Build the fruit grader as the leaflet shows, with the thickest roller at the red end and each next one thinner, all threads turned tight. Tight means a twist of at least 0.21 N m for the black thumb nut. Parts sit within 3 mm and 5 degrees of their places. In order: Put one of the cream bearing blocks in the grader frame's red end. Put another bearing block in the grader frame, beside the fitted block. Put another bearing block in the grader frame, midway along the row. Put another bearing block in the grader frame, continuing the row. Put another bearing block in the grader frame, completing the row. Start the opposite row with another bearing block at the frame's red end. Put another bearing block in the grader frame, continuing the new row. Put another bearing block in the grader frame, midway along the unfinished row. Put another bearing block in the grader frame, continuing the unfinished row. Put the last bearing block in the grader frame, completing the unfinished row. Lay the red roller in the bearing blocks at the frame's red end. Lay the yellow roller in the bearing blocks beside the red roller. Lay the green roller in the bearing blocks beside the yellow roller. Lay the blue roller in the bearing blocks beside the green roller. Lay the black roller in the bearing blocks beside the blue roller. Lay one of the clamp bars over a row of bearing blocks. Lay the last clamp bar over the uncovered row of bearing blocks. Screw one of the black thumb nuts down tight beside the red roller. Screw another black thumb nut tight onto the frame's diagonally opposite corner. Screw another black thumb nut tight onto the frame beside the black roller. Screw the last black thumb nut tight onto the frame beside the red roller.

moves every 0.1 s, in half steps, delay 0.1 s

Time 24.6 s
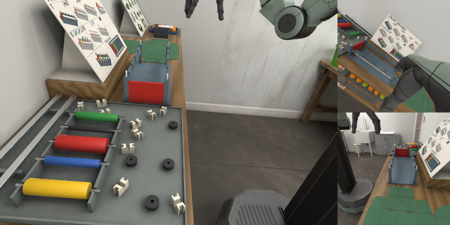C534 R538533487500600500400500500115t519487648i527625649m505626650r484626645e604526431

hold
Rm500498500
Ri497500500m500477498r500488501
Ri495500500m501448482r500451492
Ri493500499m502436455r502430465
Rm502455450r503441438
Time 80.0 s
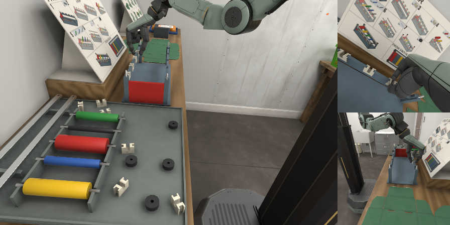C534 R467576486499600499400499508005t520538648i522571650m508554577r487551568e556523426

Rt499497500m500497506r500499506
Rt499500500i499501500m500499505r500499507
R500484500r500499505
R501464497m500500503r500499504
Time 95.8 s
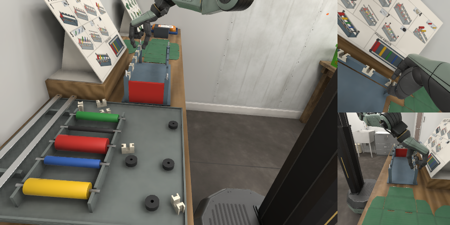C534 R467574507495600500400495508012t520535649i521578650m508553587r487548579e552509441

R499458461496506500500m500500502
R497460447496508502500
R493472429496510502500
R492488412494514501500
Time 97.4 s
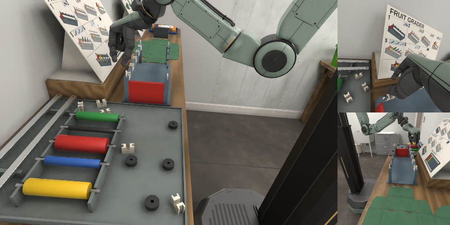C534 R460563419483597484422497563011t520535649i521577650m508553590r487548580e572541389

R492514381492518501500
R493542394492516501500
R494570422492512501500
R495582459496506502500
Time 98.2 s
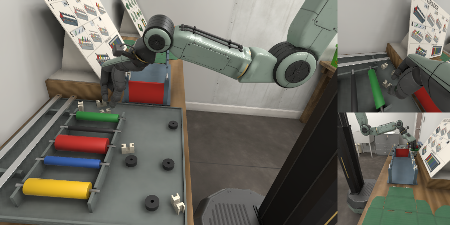C534 R458586390478596481434500575011t520535649i521577650m508553590r487548580e579543380

R501504502
hold
hold
hold
R493516499
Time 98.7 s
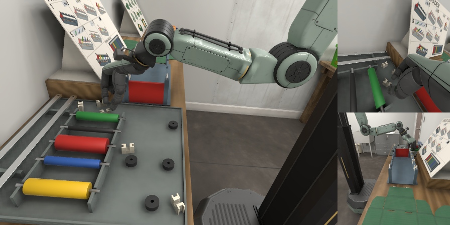C534 R458587391478596480434500575011t520535649i521577650m508553590r487548580e579543380

R485532496
R484538494
R485532496
R492518497
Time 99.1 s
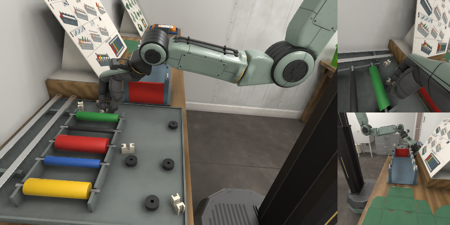C534 R455594390478596480434500575011t520535649i521577650m508553590r487548580e577543380

hold
hold
hold
Rt500503500i500498500
Rt500506500i501494500
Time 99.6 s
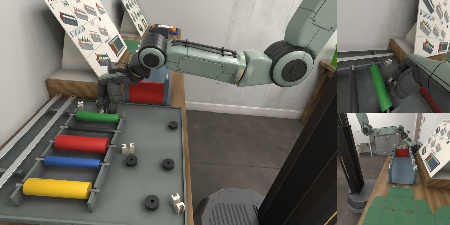C534 R454595390478596480434500575011t520535649i521577650m508553590r487548580e576543380

hold
Rt500506500i501494500
Rt499505500i500494500
Rt500502499i500498499
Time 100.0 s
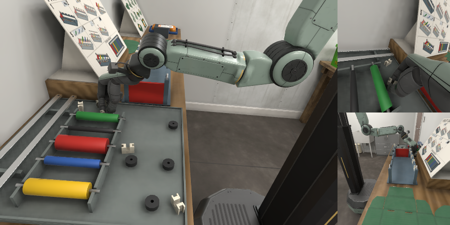C534 R454595390478596480434500575003t520540649i522572651m508553590r487548580e576543380

Rt500506498i501494498m500500498r500500499
Rt501511496i502490496m500499496r500500496
R500498500t501509497i501491497
R500480500t501505498i500495498m500500496r500500496
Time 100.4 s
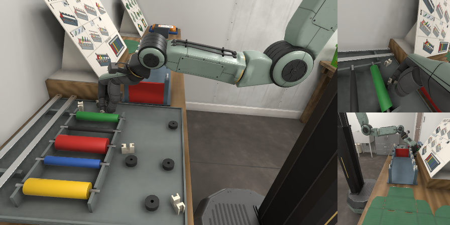C534 R454595390478596480434500575001t519542649i522570650m508553588r487548578e576543380

R501458502500498500500m500500496r500500497
R504434505500490500500m500500496r500500497
R513416510501480502500m500500496r500501497
R535410526501472502500t502506499i501495499m500500496r500501497
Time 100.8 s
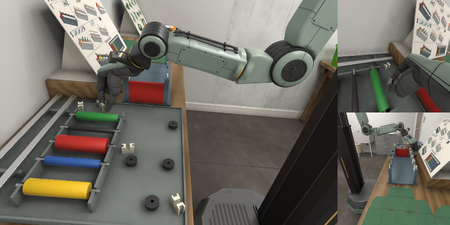C534 R455586390478596480431500573001t519541648i521570650m508552583r487548573e577543380

R558416543501464502500t501508498i501493498
R574438555501460502500t501509498i501492498m500501497r500501497
R583460562501460502500t501511497i501490497m500501497
R585470561501460502500t502512496i502489496r500501498
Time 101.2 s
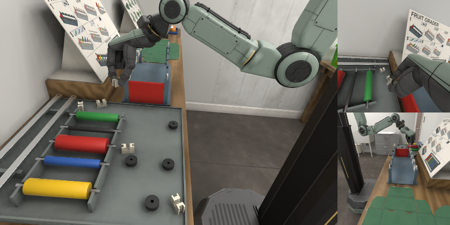C534 R466569398482595476415497553001t519542648i521570650m508553579r487550570e584544382

R585474561500460500500i502488496r500502499
R583476562500462500500m500500499
R586476563500466500500
R583486560500470500500t502512497
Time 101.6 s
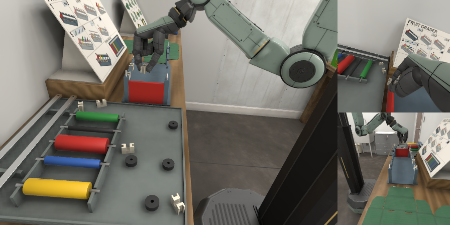C534 R485562411488595473404495526001t519542648i522570650m508554576r487552568e591545384

R570512550500476500500
R553536538499484498500
R528546519
R507542506
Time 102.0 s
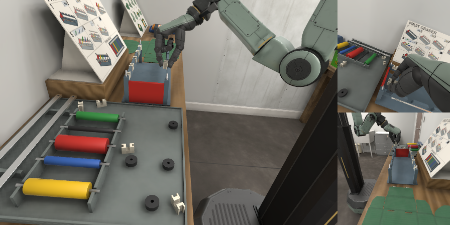C534 R501564422491595471401494509001t519542648i522570650m508554576r487552568e593545385

R500524500t502510497i501490497r500500499
R500506500502500499500t502506498i501494498
Rt502505499i501495499r500499500
Rm500500501r500499502
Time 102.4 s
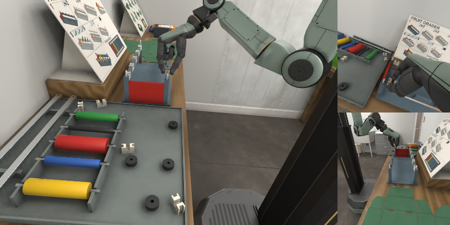C534 R502570423492595471400495508001t519542648i521570650m508554576r487552567e594545384

Rm500500502
hold
R499500498499498498500
R497500499499494494500
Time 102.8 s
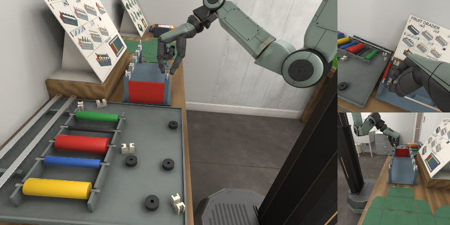C534 R502570423492595471400495508001t520541649i522570651m508554578r487551569e594545384

R496502500500494491500
R496502500500494491500
R497504499499494494500
R500508500
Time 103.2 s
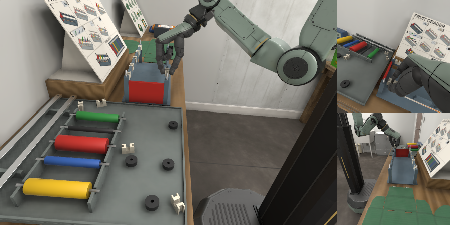C534 R502570423499596471400500504001t520541649i522570651m508554578r487551569e591545387

R502510499
R502510499
R500510500
R498510501
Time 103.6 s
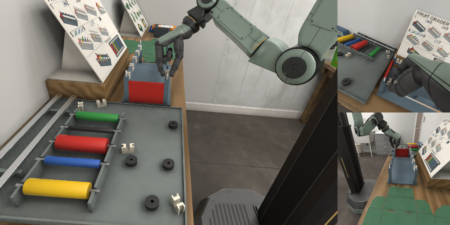C534 R502572423501596471400501502001t520541649i522570651m508554578r487551569e591545387

R498510501
R500510500
R500510500
R500510500
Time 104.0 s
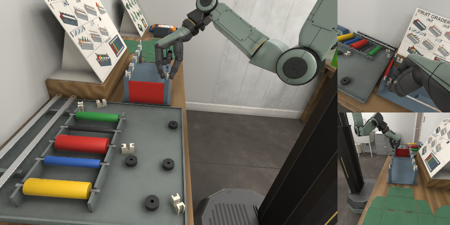C534 R502574423501596471400501502002t520541649i522570650m508554578r487551569e591545387

R500510500
R500510500
R500508500
hold
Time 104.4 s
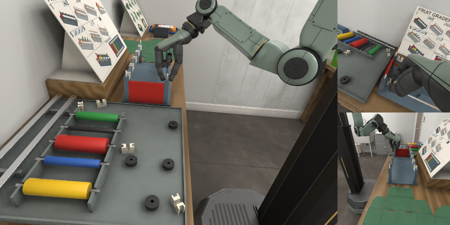C534 R502577423500596471400501502002t520541649i522570650m508554578r487551569e592545386

Rt501507498i501494498
Rt501508497i501493497
R500500500t501510497i501492497m500500499r500500499
Rm500500498
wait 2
Rt501509498r500501499
